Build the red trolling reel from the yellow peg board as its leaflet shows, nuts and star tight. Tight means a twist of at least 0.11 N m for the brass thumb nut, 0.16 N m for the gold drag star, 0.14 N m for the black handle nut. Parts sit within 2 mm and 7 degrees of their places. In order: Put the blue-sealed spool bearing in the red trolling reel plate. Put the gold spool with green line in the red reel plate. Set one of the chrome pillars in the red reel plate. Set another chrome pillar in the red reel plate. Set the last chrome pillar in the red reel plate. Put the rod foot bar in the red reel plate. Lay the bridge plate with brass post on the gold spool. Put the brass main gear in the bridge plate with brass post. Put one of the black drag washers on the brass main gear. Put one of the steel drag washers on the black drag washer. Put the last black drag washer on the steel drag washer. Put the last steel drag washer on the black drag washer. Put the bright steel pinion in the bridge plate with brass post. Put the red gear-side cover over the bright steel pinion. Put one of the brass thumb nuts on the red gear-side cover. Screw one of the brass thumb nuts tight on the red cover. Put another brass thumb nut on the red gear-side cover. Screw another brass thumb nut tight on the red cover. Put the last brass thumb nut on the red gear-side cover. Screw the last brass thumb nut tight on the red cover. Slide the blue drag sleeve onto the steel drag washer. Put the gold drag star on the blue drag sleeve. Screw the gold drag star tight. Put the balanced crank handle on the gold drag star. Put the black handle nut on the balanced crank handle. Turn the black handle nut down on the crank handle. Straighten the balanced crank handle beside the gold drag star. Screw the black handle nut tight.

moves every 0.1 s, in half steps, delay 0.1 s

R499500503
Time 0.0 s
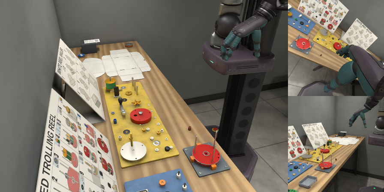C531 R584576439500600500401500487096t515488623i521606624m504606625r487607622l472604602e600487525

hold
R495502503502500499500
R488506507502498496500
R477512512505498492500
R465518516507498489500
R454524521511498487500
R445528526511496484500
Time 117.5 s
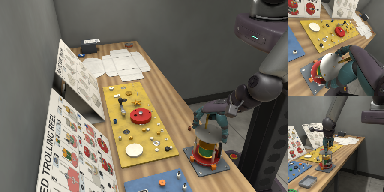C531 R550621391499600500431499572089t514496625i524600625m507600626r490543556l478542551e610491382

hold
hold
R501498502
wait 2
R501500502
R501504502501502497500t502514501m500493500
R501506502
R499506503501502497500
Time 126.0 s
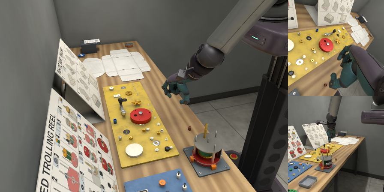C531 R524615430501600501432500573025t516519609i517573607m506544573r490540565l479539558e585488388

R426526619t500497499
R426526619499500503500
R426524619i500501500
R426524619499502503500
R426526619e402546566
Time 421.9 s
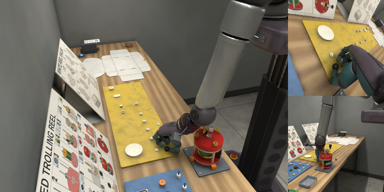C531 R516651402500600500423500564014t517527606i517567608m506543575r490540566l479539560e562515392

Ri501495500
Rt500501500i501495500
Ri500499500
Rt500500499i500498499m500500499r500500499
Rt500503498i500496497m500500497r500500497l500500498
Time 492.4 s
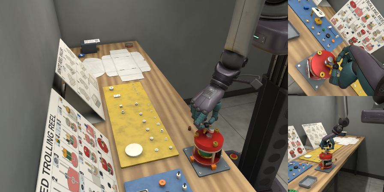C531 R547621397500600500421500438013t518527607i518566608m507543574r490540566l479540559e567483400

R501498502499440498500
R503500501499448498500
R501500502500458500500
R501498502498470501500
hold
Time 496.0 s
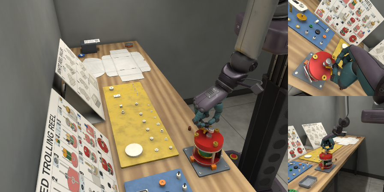C531 R547620398500600500405500470006t517532607i519560608m507545562r490542556l478542551e574482396

hold
hold
R501498502
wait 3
Rt502518489i503482488
Rt501507497i501493497
Rt500499500i500501500
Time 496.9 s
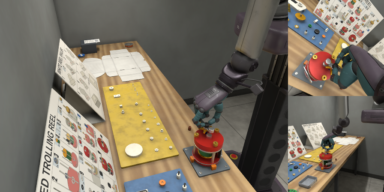C531 R547620398500600500404500471005t518532607i519560609m507545562r490542556l478542551e575482395

Rt500496500i499503500
R501500502t499494500i499505500
Rt500495500i499506499m500499505r500500503l500499504
Rt500499499i499504499m500498507r500499504l500499503
Rm500499508r500498507l501498506
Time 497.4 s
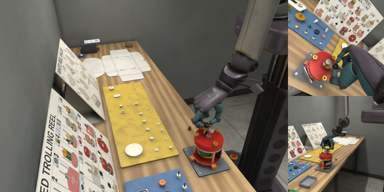C531 R547620397500600500404500471013t517526607i518565608m507545563r490542557l478541552e575482395

Rm500500506l500499503
Rt500501500i500499500m500500505r500499505l500500503
Rr500500502l500500502
Rr500500502
Rl501499502
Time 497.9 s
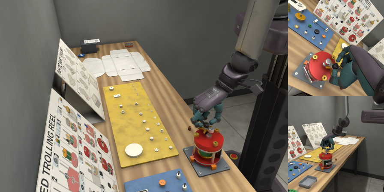C531 R547620398500600500404500471012t517528607i517566608m507543574r490540565l478540558e575482395

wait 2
R503500501500490500500
R503502501500480500500
R503502501500466500500
R500500500500454500500
R500498500500444500500
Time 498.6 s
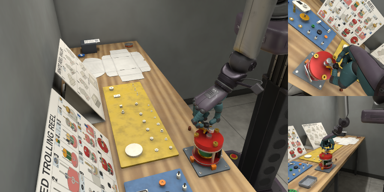C531 R548621397500600500407500462012t517528607i517566608m507543574r490540566l479539559e572483396

R501498502498436501500
R501498502498434501500
R501498502497434499500
R501498502499438498500
R503498501499444498500e466500532
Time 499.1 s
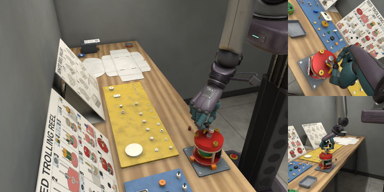C531 R547621397500600500432500427012t517528607i517566608m507543574r490540566l479539559e562483403

R503500501500456500500
R503500501500468500500
R502500503500480500500
hold
hold
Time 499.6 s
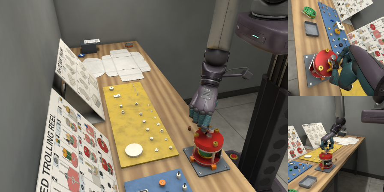C531 R547621397500600500457500410012t517528607i517566608m507543574r490540566l479539559e557483408

R501498502
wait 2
R501498502t500505500i500495500
hold
Ri500495500
Rt500498499i501495500
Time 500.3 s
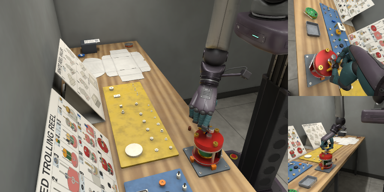C531 R547621397500600500458500409008t517530607i518562608m507543574r490540566l479539559e557483408

Rt500498499i500499500
Rt501508496i502492496m500500499r500500499l500500499
Rt502519491i503485490m500500497r500500497l500500498
Rt503524487i504480486l501500497
Rm500500497r500500497
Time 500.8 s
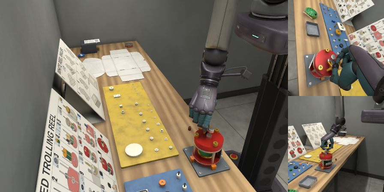C531 R547621397500600500458500409005t518531606i519560608m507543572r490540564l479539558e557483408

Rt503524486i504478485m500500497r500500497l501501497
R501500502500508500500i504477484m500500497r500500497
R501500502500520500500m500500497r500500497l500500498
R501500502500534500500m500500497r500500497l500500498
R501500502500540500500
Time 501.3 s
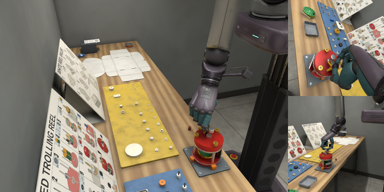C531 R547620397500600500453500412005t518532607i518560609m507543567r491540560l479539554e558482408

R501500502498542501500t503524485i505477483m500500497r499501498l500501498
R501500502498544501500
R501500502500544500500
R501500502500544500500m500501499r500501499l500501499
R501500502500544500500
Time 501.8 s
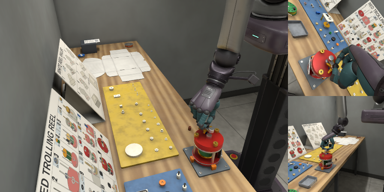C531 R547620397501600500429500430005t518532607i518560609m507543564r490541557l479540552e562483404

R501500502501544502500
R501502502501544502500m500501499r500501499
R503502501500542500500
R501500502498542501500
R501500502500544500500
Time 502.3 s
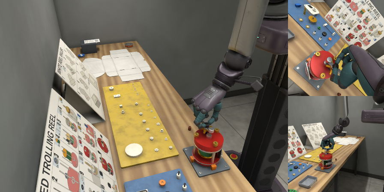C531 R547620397500600500411500454006t517532607i518560609m507545563r490542556l478541551e569482399

R503500501500536500500e541500475
R503500501500524500500
hold
hold
hold
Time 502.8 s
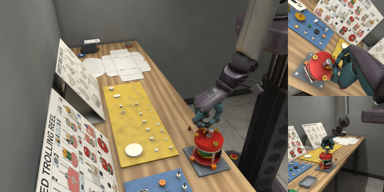C531 R547620397500600500404500472006t517532607i518560609m507545563r490542556l478541551e575482395

hold
Rt502513493i503487492
Rt501500500i500499500
Rt500498500i499502500
Rt499495500i498504500
Rt500494501i499507499m500499503r500499502l500499501
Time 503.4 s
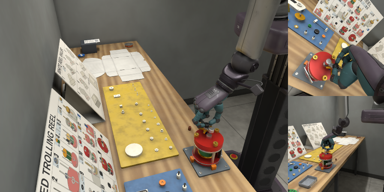C531 R548620397500600500404500472008t517531607i518561609m507545563r490542556l478541551e575482395

Rt500495500m500499506r500497503l501497503
Rt500500499i499502499r500499506l500498505
Rm500500506r500500504
Rm499500506r500499503l500500502
Rr500500502l501500502
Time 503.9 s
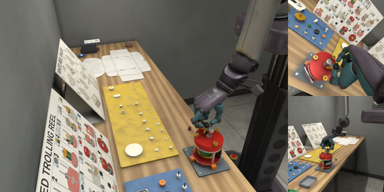C531 R548620397500600500404500472013t517527606i517567608m507544570r490540562l478539556e575482395

Rr500500502
Rm500500501r500500502
Rr500500502l500500502
hold
Rr500501502
R501500502500492500500l500500501
R499500503500480500500
R499500503500466500500
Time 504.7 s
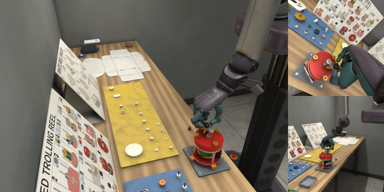C531 R548620397500600500404500471013t517527606i517566608m506544574r490540566l479539559e575482395

R501498502500452500500
R501498502498442501500
R503498501498436501500
R501498502498434501500
R503498501500434500500
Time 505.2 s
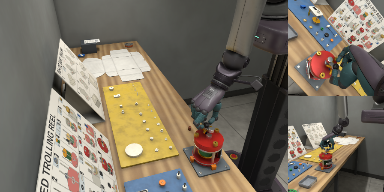C531 R547621397500600500419500442013t517527606i517566608m506544574r490541566l478539560e567483400

R501498502500438500500
R501498502499444498500
R501498502499456498500
R501498502499468498500
R502498503500480500500
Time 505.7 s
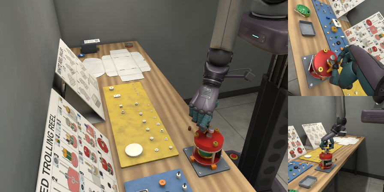C531 R547620397500600500450500413013t517527606i517566608m506544574r490541566l478539560e558483407

hold
hold
hold
hold
Rt501505500i501495500
hold
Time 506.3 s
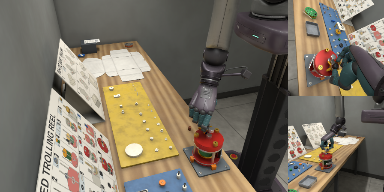C531 R547620397500600500458500409013t517528606i517566608m506544574r490541566l478539560e557482409

Ri501495500
Rt500498500i500495500
Rt500497500i500495500
Rt500503498i500496497r500500499
Rt501514494i502488492m500500498r500500497l501501498
Rt502522489i504482487m500500497
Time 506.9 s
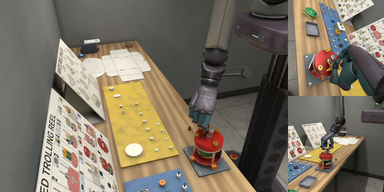C531 R547620397500600500458500409007t518529606i518560608m506544574r490541566l478539560e557482409

Rt503522488i505480486m500500497r500500497l501500497
R501500502t503524487i505478485m500500497r500500497l500500497
R501500502498508501500t503524486i505477484m500500497e509504488
R501500502498520501500m500500497r500500497l500500498
R501502502498534501500m500500497l501501498
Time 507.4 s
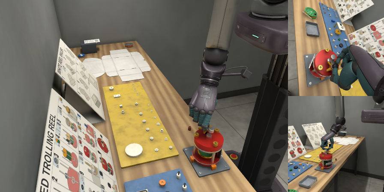C531 R547620397500600500457500410005t518532607i518560608m506544569r491541562l479540555e557482409

R501502502500540500500m500500497r499500497l501501498
R501502502500542500500
R501502502500544500500m500500497r500501497l500500498
R501502502500544500500
R501502502500544500500
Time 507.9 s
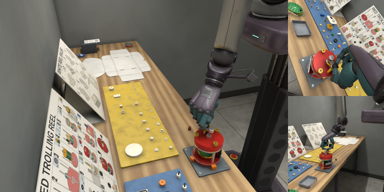C531 R547620397500600500435500424005t517532607i519560608m506544565r490541558l479541553e561483404

R501502502500544500500m500501499r499501499l500501499
R501502502500544500500
R501502502500544500500
R501502502500544500500
R502502503500544500500
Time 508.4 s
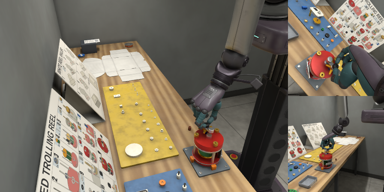C531 R547620397500600500415500447005t515532607i519560608m506545563r490542556l478541551e567482400

R502502503500544500500
R502502503500536500500
R502502503500524500500
hold
Rt507523484r500501499
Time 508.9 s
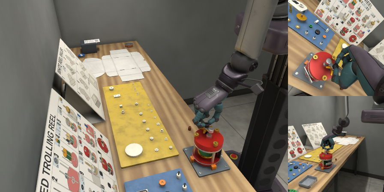C531 R547620397500600500404500471005t514532607i519560609m506545563r490542556l478541551e574482396

hold
hold
Rt504513493i502487493
Rt499500500i500499500r500499500
Rt499497500i499502500
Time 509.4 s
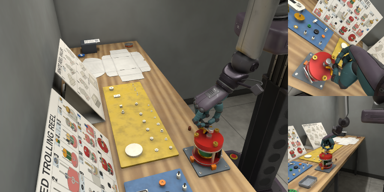C531 R547620398500600500404500473005t515532607i519560609m506545563r490543556l478541551e574482396

Rt499495501i499504500
Rt500494501i499507499m500499503r500499502l500499501
Rt502496499m500499507r500499504l501497503
Rt502500499i499502500m500498507r500499507l500498505
Rt502502499m500500506
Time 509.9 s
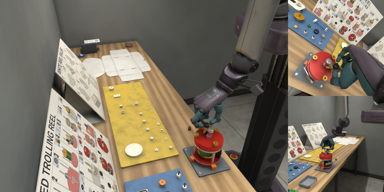C531 R547620397500600500404500473014t515526607i518567608m506543568r490540559l479539553e574482396

Ri500499500m500500505l500500502
Rt501501500r500500502l501500502
Rr500500502
Rr500500502l501500502
Rr500500502l500500502
hold
Rl500500501
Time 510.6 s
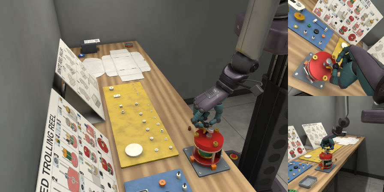C531 R547620397500600500404500473012t517528607i518566608m506543574r490540566l478539559e574482396

hold
hold
R499498503
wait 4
R501500502500490500500
R501500502500480500500
R501500502500464500500
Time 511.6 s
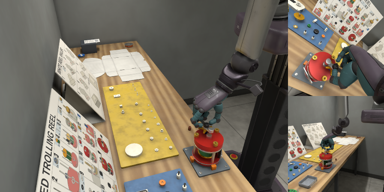C531 R547620397500600500404500472012t517528607i518566608m506543574r490540566l479539559e574482396

R501498502498452501500
R501498502498442501500e459504525
R501498502498436501500
R501498502500438500500
R501498502500442500500
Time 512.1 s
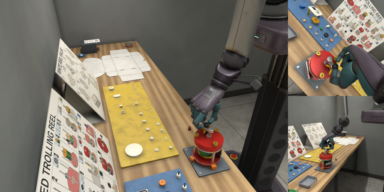C531 R547620397500600500418500442012t517528607i518566608m506543574r490540566l479539559e567483400

R501498502500454500500
R503498501497466499500
hold
hold
R501500502500498500500
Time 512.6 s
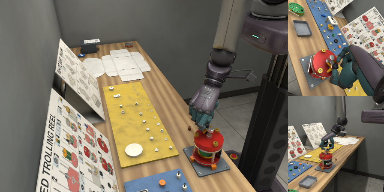C531 R547620397500600500440500420012t517528607i518566608m506543574r490540566l479539559e560483405

hold
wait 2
R502498503t500505500i500495500
hold
Rt500502500i500495500
Rt501498499i501494499
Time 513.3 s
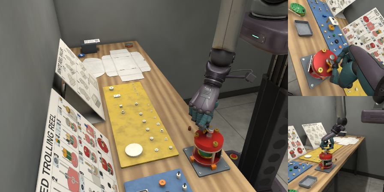C531 R547620397500600500441500419008t517530607i518563608m506543574r490540566l479539559e560483406

Rt500498499
Rt501508496i502492496m500500499r500500499l500500499
Rt502518492i503486491m500500497r500500497l501501498
Rt503524487i504481486l501501497
Rm500500497r500500497
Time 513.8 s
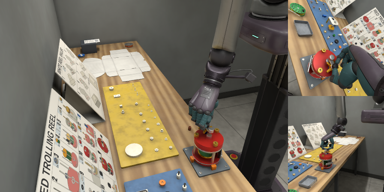C531 R547620397500600500441500419005t518531606i518559608m506543572r490540565l479539558e560483406

Rt503524485i505478484m500500497r500500497l500500498
R501500502500506500500m500500497r500500497l500500498
R501500502500520500500t503524485m500500497r500500497l500500498
R501500502500532500500
R501500502500540500500i505477483m500500497r500501497l500501498
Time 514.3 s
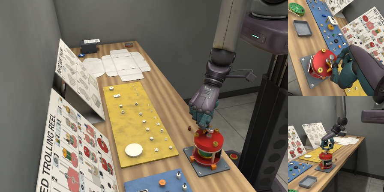C531 R547620397500600500439500421005t517532607i518560609m506543568r490540560l479540554e560483405

R501500502500542500500
R501500502500544500500
R499502503499544503500m500501498r500501498l500501498
R500502504501544502500
R500502504500544500500
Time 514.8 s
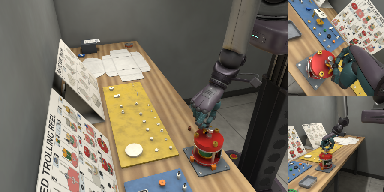C531 R547620397500600500419500442004t514532607i519560609m506544564r490541557l478541552e566483401

R500502504500544500500m500501499r499502499
R500502504500538500500
hold
hold
hold
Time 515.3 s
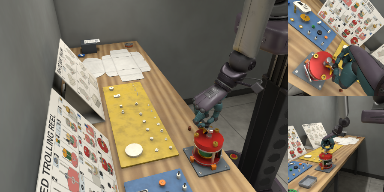C531 R547620398500600500406500465005t514533607i519560609m506545563r490543556l478542551e572482397

hold
R501498502500500500500t508524485
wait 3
R501500502t507521488i504480486
Rt503509495i501491495
Rt500499500i500501500
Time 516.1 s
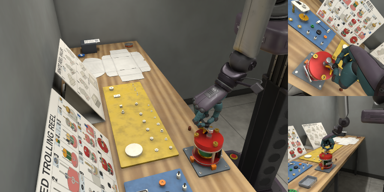C531 R547620398500600500406500466005t514532607i518560609m506545563r490543556l478542551e572482397

Rt500497500i500503500
Rt500495500i500505500
Rt501494501i499507499m500499504r500498504l500499503
Rt502496499i499504499m500498507
Rt503500499m500499508r500498507l501498506
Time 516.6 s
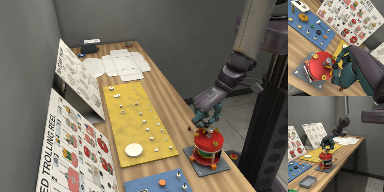C531 R547620397500600500406500466012t514527607i518565608m506545563r490543556l478541551e572482397

Rm500500506r500500504
Rm500500505r500500504l500500503
Rt501501500l500500502
Rr500500502
hold
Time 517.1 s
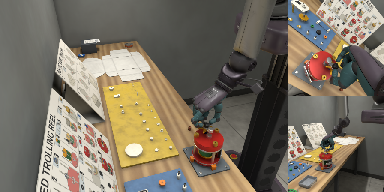C531 R547620398500600500406500466013t517527606i517567608m506543574r490541564l478539558e572482397

Rr500499501l501500501
Rr500499501
R501498502500496500500
R501500502500488500500r500500501
R499500503500474500500
R501500502500456500500
R501500502498442501500
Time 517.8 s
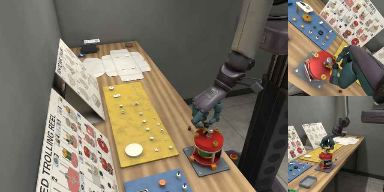C531 R547620397500600500409500458012t517528606i517567608m506543574r490540566l479539559e571482398

R501500502498432501500
R501498502498428501500
R503498501500430500500
R503498501500438500500
R503498501499452498500
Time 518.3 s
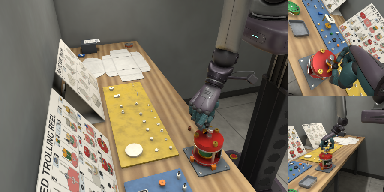C531 R547620397500600500438500421012t517528606i517567608m506543574r490540566l479539559e561483405

R501498502499466498500
hold
R501500502500492500500
hold
hold
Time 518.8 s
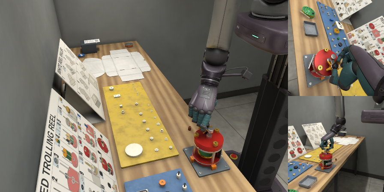C531 R547620397500600500454500411012t517528606i517567608m506543574r490540566l479539559e556482409

hold
R501498502
hold
Rt500505500i500495500
hold
Ri500495500
Rt500498500i500495500
Ri500495500
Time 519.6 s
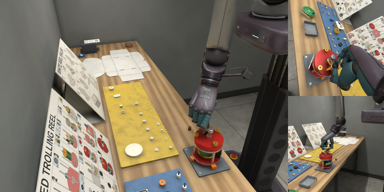C531 R547620397500600500455500411007t517531607i518562608m506543574r490540566l479539559e556482409

Rt500501499i500498499
Rt501512494i502491494m500500498r500500498l500500499
Rt503521489i504484488m500500497r500500497l500500497
Rt503523487i504480486m500500497l501500497
Rm500500497r500500497
R501498502500504500500t503524486i505478485m500500497r500500497l501501498
